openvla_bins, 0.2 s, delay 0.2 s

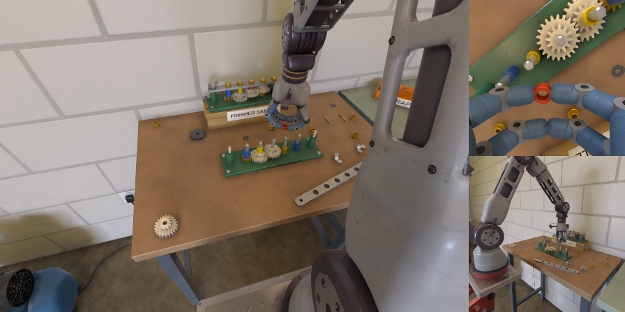R 148 -91 647, 1 67 74, -94 -25 24, 11, tips 18 -17 130, 18 10 131, -18 6 129, -18 -6 129. Base. Head -15 48. Camera 497, 0 -68 -74

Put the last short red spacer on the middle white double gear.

124 131 126 128 127 126 0 128 128 128 128 128 128 128 128 128 128 128 128 128 128 128 128 128
